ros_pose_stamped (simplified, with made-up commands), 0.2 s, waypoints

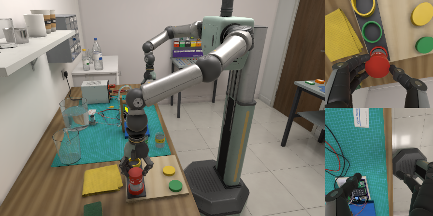R 441 -333 138, 0 0 -100, -100 1 0, 80, tips 0 -50 145, 23 102 129, 0 48 146, -23 102 130. L 597 531 115, 4 -3 -100, -94 32 -5, 51, tips 0 31 144, 23 -28 146, 0 -37 147, -23 -30 146. Base. Camera 613 1211 710, -15 -89 -42, -99 17 1
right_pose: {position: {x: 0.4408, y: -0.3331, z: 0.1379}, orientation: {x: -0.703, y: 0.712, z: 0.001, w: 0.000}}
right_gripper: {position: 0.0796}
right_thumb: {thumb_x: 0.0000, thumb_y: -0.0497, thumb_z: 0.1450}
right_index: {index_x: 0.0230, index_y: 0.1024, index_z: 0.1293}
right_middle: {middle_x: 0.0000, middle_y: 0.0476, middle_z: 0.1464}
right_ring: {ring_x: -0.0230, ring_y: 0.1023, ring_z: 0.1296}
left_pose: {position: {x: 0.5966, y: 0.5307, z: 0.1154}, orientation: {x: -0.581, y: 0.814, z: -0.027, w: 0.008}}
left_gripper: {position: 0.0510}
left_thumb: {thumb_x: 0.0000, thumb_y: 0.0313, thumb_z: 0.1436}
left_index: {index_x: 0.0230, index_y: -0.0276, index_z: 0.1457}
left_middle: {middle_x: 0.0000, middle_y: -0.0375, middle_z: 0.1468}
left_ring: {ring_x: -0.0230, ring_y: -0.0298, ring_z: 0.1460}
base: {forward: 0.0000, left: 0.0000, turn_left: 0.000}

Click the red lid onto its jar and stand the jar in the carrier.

right_pose: {position: {x: 0.4410, y: -0.3333, z: 0.1377}, orientation: {x: -0.702, y: 0.712, z: 0.002, w: 0.000}}
right_gripper: {position: 0.0799}
right_thumb: {thumb_x: 0.0000, thumb_y: -0.0498, thumb_z: 0.1451}
right_middle: {middle_x: 0.0000, middle_y: 0.0480, middle_z: 0.1464}
right_ring: {ring_x: -0.0230, ring_y: 0.1023, ring_z: 0.1298}
left_pose: {position: {x: 0.5968, y: 0.5298, z: 0.1042}, orientation: {x: -0.581, y: 0.814, z: -0.027, w: 0.008}}
left_gripper: {position: 0.0360}
left_thumb: {thumb_x: 0.0000, thumb_y: -0.0126, thumb_z: 0.1217}
left_index: {index_x: 0.0230, index_y: -0.0062, index_z: 0.1393}
left_middle: {middle_x: 0.0000, middle_y: -0.0052, middle_z: 0.1387}
left_ring: {ring_x: -0.0230, ring_y: -0.0056, ring_z: 0.1388}
base: {forward: 0.0000, left: 0.0001, turn_left: 0.000}
